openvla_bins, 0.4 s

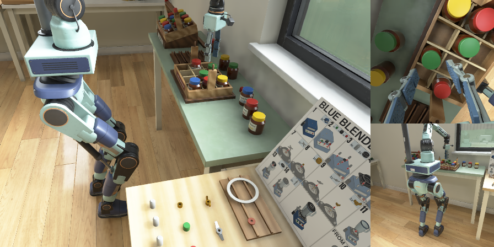R 121 -314 1203, -4 80 60, -56 48 -68, 60. Base. Camera 1395, 4 -80 -60

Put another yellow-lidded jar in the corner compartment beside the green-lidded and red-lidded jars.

128 128 128 128 128 128 112 190 163 137
